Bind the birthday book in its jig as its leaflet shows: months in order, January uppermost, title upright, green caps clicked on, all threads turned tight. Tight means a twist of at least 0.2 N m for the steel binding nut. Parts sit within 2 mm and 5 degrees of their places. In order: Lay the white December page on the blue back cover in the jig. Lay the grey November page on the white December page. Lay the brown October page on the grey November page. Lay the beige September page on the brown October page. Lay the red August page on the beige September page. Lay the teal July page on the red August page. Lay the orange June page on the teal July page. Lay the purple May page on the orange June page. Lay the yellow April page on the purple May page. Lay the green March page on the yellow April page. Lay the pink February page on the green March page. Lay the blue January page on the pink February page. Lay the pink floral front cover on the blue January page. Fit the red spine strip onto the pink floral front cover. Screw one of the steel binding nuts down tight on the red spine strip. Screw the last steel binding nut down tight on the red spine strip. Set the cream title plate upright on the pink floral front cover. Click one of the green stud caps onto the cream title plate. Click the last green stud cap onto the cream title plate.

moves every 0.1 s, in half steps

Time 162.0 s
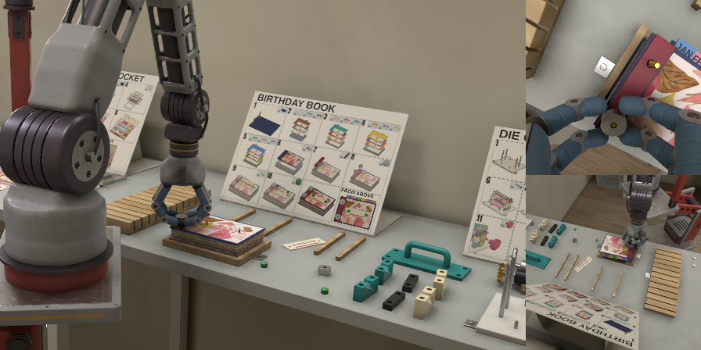C515 R465624602500600500598500518011t519487631i518513631m482513631r482487631e448476566

R500500500499378498500
R500500500499378498500
R500500500500378500500
R502500499500380500500
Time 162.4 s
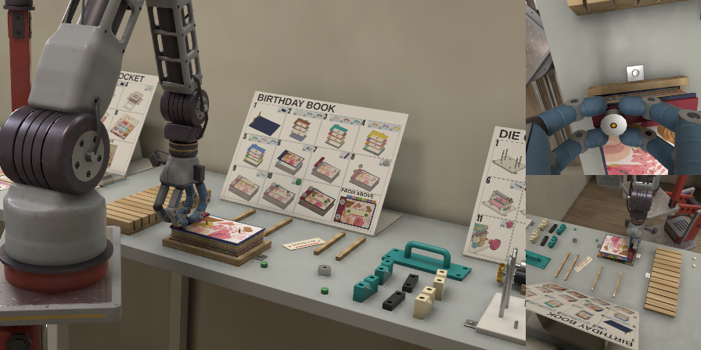C515 R465624602500600500548500588011t519487631i518513631m482513631r482487631e448476566

R500500500500380500500
R500500500500378500500
R500500500499378498500
R500500500499378498500
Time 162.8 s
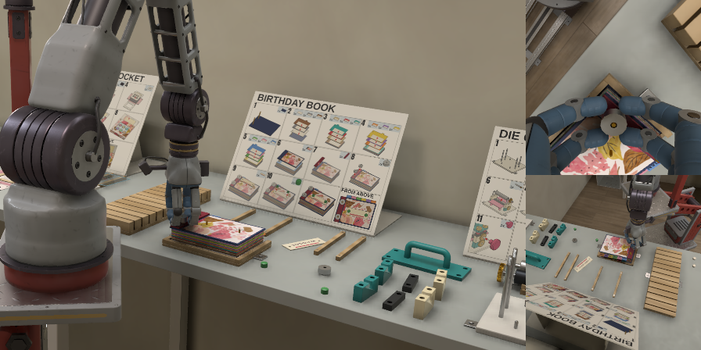C515 R465624602500600500462500593011t519487631i518513631m482513631r482487631e448476566

R500500500500378500500
R500500500500378500500
R500500500500378500500
R500500500500378500500
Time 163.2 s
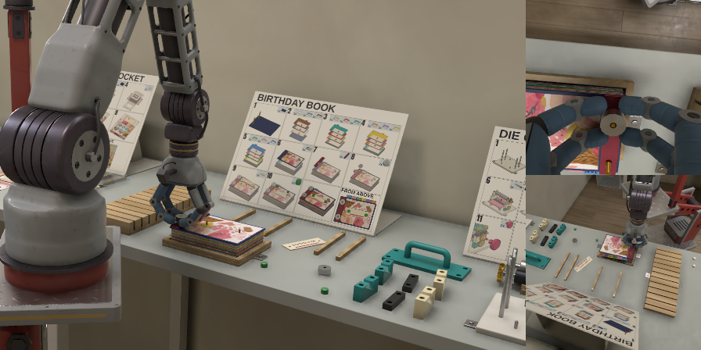C515 R465624602500600500404500528011t519487631i518513631m482513631r482487631e448476566

R500500500499388498500
R500500500499428498500
R500500500500472500500
hold
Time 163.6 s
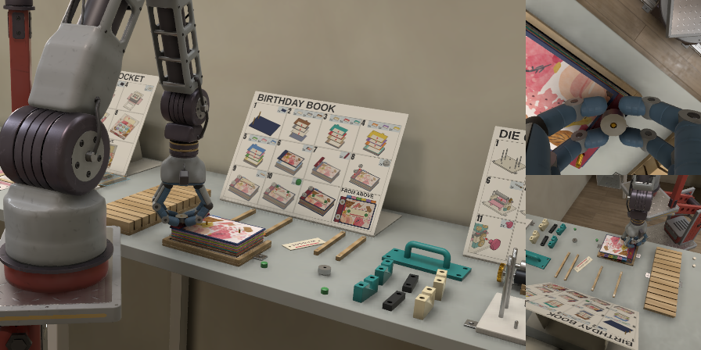C515 R465624602500600500401500485011t519487631i518513631m482513631r482487631e448476566

hold
R500500500500452500500t500503500i500498500m500498500r500502500
R500500500500404500500t500506500i500495500m500495500r500505500
R500500500500386500500
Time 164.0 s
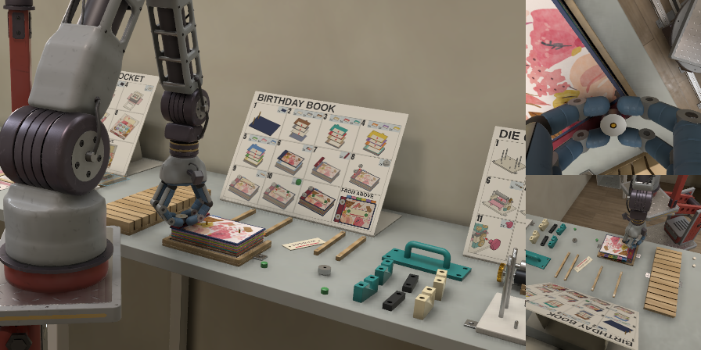C515 R465624602500600500412500453007t519489631i518512631m482512631r482488631e448476566

R500500500500404500500t500504500i500495500m500495500r500505500
R500500500500484500500t500504500i500495500m500495500r500505500
R500500500500570500500i500495500m500495500r500505500
R500500500500612500500t500505496i500490494m500490494r500509494
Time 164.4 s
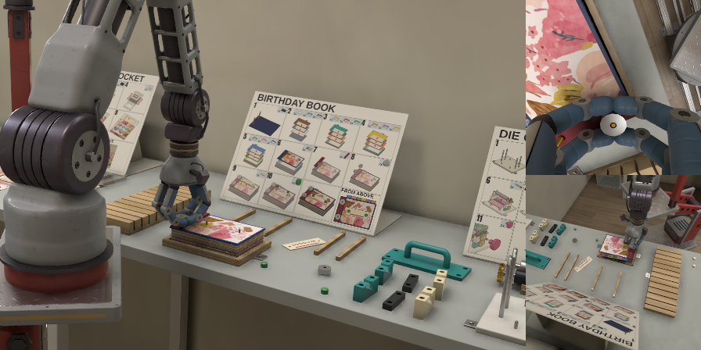C515 R465624602500600500414500449000t519494631i518507631m482507632r482494631e448476566

R500500500500622500500t500512490i500481486m500480485r500519486
R500500500500622500500t500518484i500473476m500473476r500527476
R500500500500622500500r500526478
R500500500500622500500t499518486m500474478
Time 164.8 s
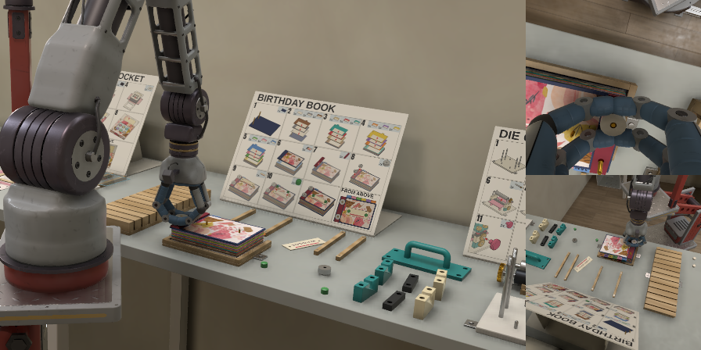C515 R465624602500600500406500535000t519496629i518505629m482505630r482496630e448476566

R500500500500622500500i500475479
R500500500501622502500r500525478
R500500500501624502500
R500500500500624500500
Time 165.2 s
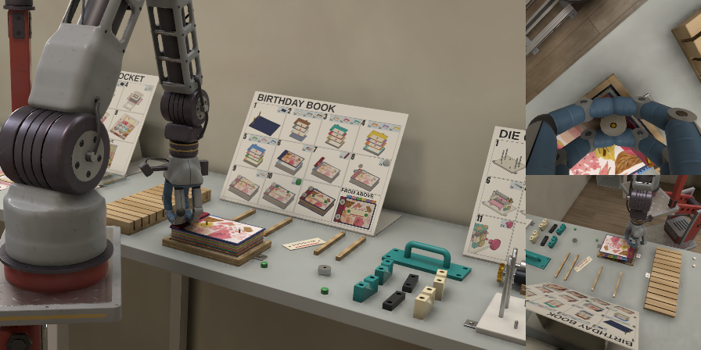C515 R465624602500600500470500595000t518496629i518505629m482505630r482496630e448476566

R500500500500622500500
R500500500501622502500
R500500500501622502500
R500500500500622500500
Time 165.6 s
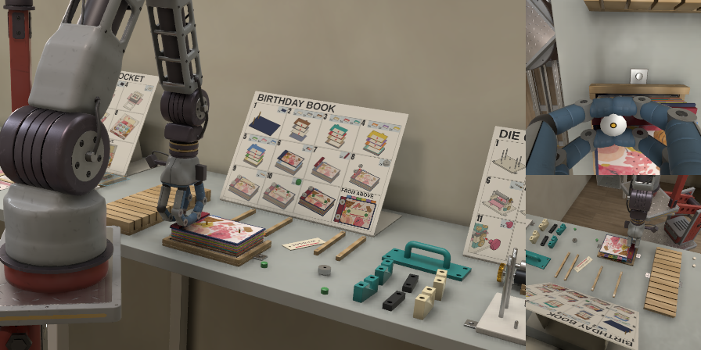C515 R465624602500600500555500583000t518496629i518505629m482505630r482496630e448476566

R500500500500622500500
R500500500501622502500
R500500500501622502500
R500500500500622500500
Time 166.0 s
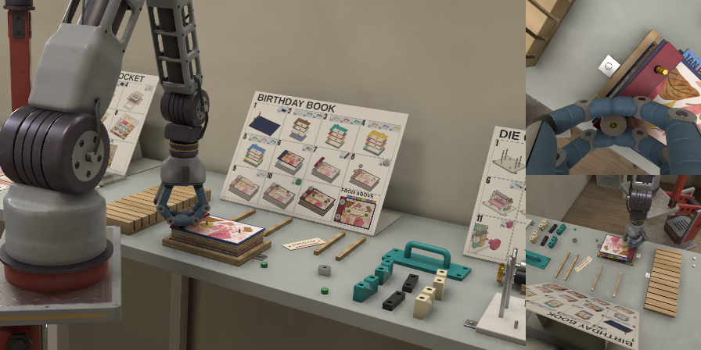C515 R465624602500600500600500509000t518496629i518505629m482505630r482496630e448476566

R500500500500622500500
R500500500500622500500
R500500500501624502500
R500500500501624502500
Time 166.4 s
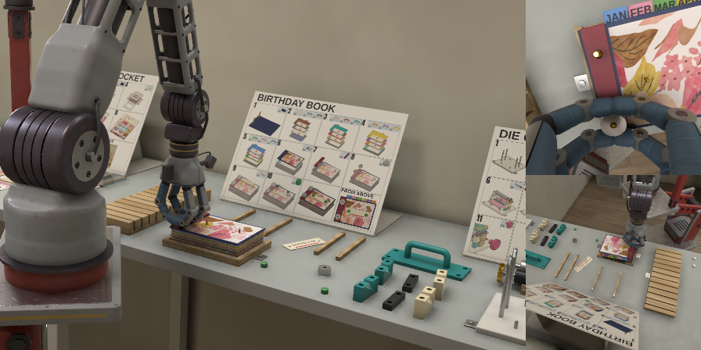C515 R465624602500600500569500428000t518496629i518505629m482505630r482496630e448476566

R500500500500622500500
R500500500500622500500
R500500500500614500500
R500500500500572500500
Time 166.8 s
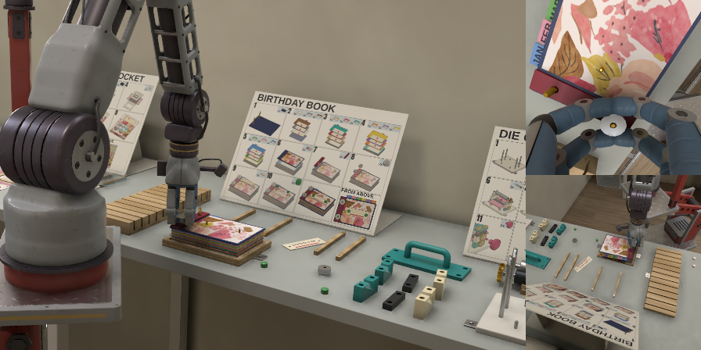C515 R465624602500600500493500400000t518496629i518505629m482505630r482496630e448476566

R500500500500528500500
Rt500516488i500476481m500475480r500524480
Rt500513491i500480486m500480485r500519485
R500500500500498500500t500512492i500481487r500518486
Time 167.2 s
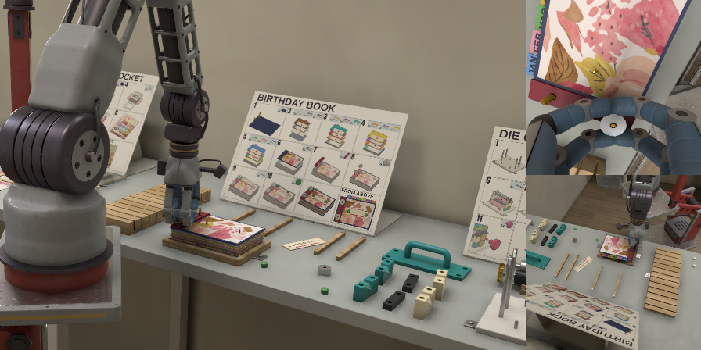C515 R465624602500600500488500401000t518495630i518505630m482505630r482496630e448476566

R500500500500492500500t500508494i500487491m500487490r500512490
R500500500500478500500t500499498i500499497m500499496r500500496
R500500500500440500500t500492501i500508501m500508500r500492500
R500500500499400498500t500492501i500508501m500509501r500491501
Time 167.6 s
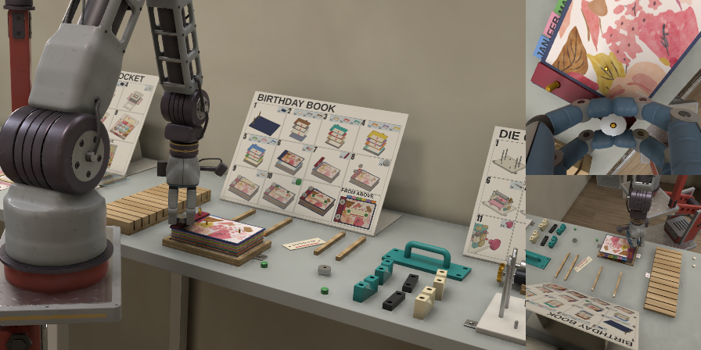C515 R465624602500600500519500402000t518491629i518508629m482508629r482493629e449476566

R500500500499382498500i500509502m500508502
R500500500500380500500i500504501m500505501r500495501
R500500500500378500500m500502500
R500500500500378500500r500499500
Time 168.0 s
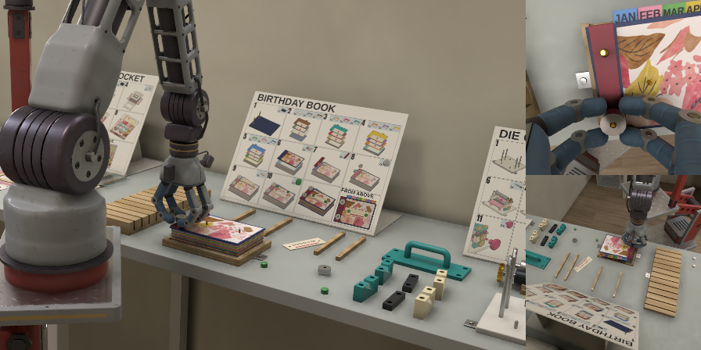C515 R465624602500600500582500443011t518486631i518513631m482514631r482486630e448476566

R500500500500378500500
R500500500500378500500
R500500500500378500500
R500500500500380500500
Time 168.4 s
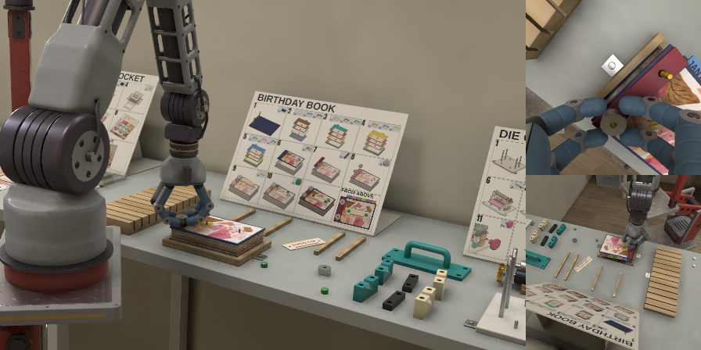C515 R465624602500600500596500529011t518486631i518513631m482514630r482486630e448476566

R500500500500380500500
R500500500500378500500
R500500500500378500500
R500500500500378500500
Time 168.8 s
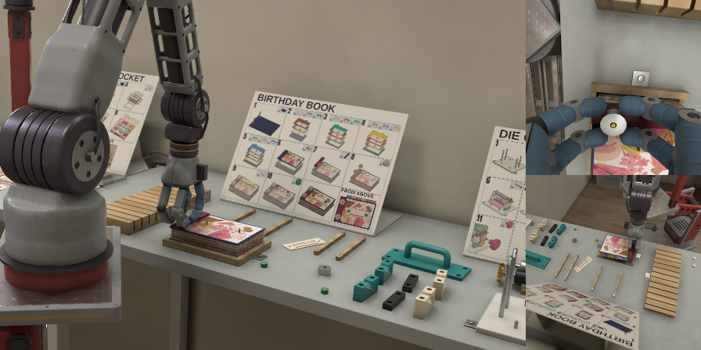C515 R465624602500600500528500596011t518486631i518513631m482514630r482486630e449476566

R500500500499378498500
R500500500501378497500
R500500500500378500500
R500500500500378500500
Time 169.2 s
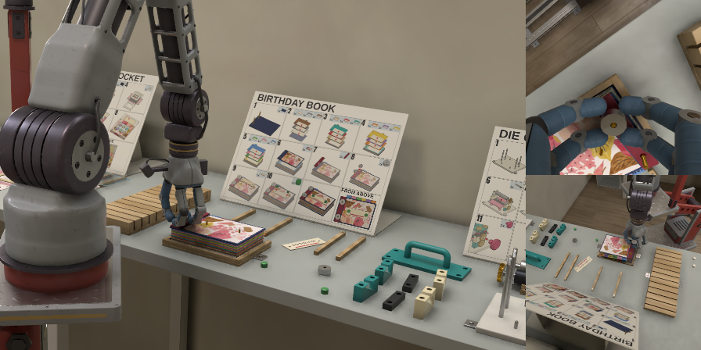C515 R465624602500600500442500582011t518486631i518513631m482514630r482486630e448476566

R500500500500378500500
R500500500500380500500
R500500500499380498500
R500500500499386498500
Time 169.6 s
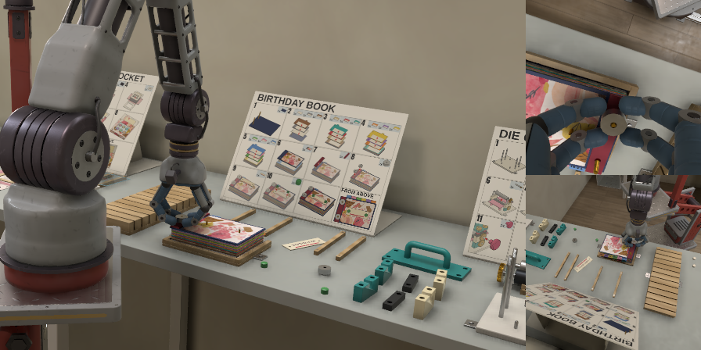C515 R465624602500600500400500507011t518486631i518513631m482514630r482486630e448476566

R500500500500426500500
hold
hold
hold
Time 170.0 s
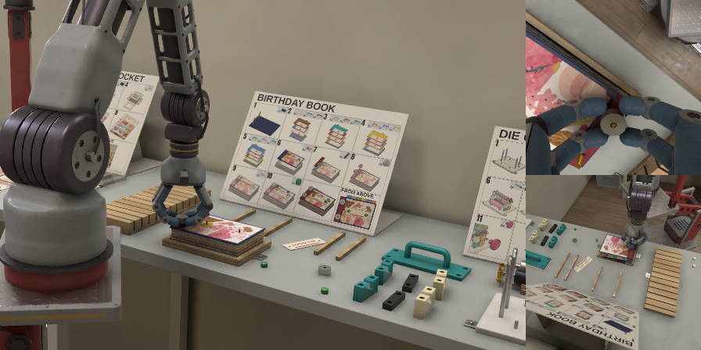C515 R465624602500600500401500486011t518486631i518513631m482514630r482486630e449476566

R500500500500452500500t500504500i500497500m500497500r500503500
R500500500500402500500t500505500i500495500m500495500r500505500
R500500500500386500500t500505500i500495500
R500500500500404500500t500504500i500495500m500495500r500505500
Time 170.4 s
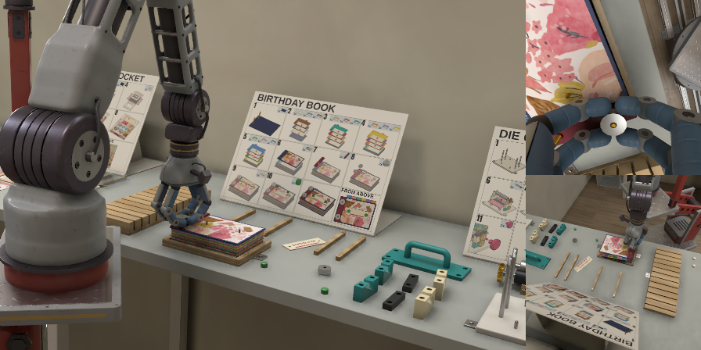C515 R465624602499600500429500429002t518491631i518509631m482510630r482490631e449476566

R500500500500484500500t500504500i500495500m500495500r500505500
R500500500500570500500t500504500i500495500m500495500r500505500
R500500500500612500500t500503498i500494497m500495497r500505497
R500500500500622500500t500511492i500483488m500484489r500516489
